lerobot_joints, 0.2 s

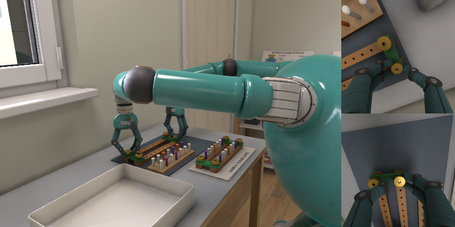R joints 117 38 -80 83 93 -85 -103, 539 -4 52, 0 -1 -100, -99 10 0, 20, tips 0 -18 145, 12 19 147, -12 19 147. L joints 117 62 -91 80 -80 79 102, 605 225 50, 0 1 -100, 50 86 1, 20, tips 0 18 145, 12 -19 147, -12 -19 147. Torso joints 358. Base. Camera -55 900 445, 54 -80 -27, -83 -56 -2
{"right_j1.pos": 117.1, "right_j2.pos": 37.7, "right_j3.pos": -80.3, "right_j4.pos": 83.4, "right_j5.pos": 93.0, "right_j6.pos": -85.4, "right_j7.pos": -103.1, "right_grip.pos": 16, "right_thumb_x.pos": 0.0, "right_thumb_y.pos": -17.5, "right_thumb_z.pos": 145.4, "right_index_x.pos": 11.5, "right_index_y.pos": 19.4, "right_index_z.pos": 146.8, "right_middle_x.pos": -11.5, "right_middle_y.pos": 18.8, "right_middle_z.pos": 147.1, "left_j1.pos": 117.0, "left_j2.pos": 62.1, "left_j3.pos": -90.7, "left_j4.pos": 80.3, "left_j5.pos": -79.7, "left_j6.pos": 78.8, "left_j7.pos": 102.4, "left_grip.pos": 16, "left_thumb_x.pos": 0.0, "left_thumb_y.pos": 18.1, "left_thumb_z.pos": 145.4, "left_index_x.pos": 11.5, "left_index_y.pos": -19.2, "left_index_z.pos": 146.6, "left_middle_x.pos": -11.5, "left_middle_y.pos": -19.1, "left_middle_z.pos": 146.5, "t1.pos": 357.7, "forward.pos": 0.0, "left.pos": 0.0, "turn_left.pos": 0.0}

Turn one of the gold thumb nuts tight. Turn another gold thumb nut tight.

{"right_j1.pos": 117.1, "right_j2.pos": 37.7, "right_j3.pos": -80.3, "right_j4.pos": 83.4, "right_j5.pos": 93.0, "right_j6.pos": -85.4, "right_j7.pos": -103.4, "right_grip.pos": 3, "right_thumb_x.pos": 0.0, "right_thumb_y.pos": -15.9, "right_thumb_z.pos": 144.4, "right_index_x.pos": 11.5, "right_index_y.pos": 14.6, "right_index_z.pos": 145.8, "right_middle_x.pos": -11.5, "right_middle_y.pos": 13.4, "right_middle_z.pos": 146.1, "left_j1.pos": 116.9, "left_j2.pos": 62.0, "left_j3.pos": -90.6, "left_j4.pos": 80.2, "left_j5.pos": -79.6, "left_j6.pos": 78.8, "left_j7.pos": 102.3, "left_grip.pos": 13, "left_thumb_x.pos": 0.0, "left_thumb_y.pos": 16.5, "left_thumb_z.pos": 144.9, "left_index_x.pos": 11.5, "left_index_y.pos": -14.9, "left_index_z.pos": 146.1, "left_middle_x.pos": -11.5, "left_middle_y.pos": -14.8, "left_middle_z.pos": 146.0, "t1.pos": 357.7, "forward.pos": 0.0, "left.pos": 0.0, "turn_left.pos": 0.0}
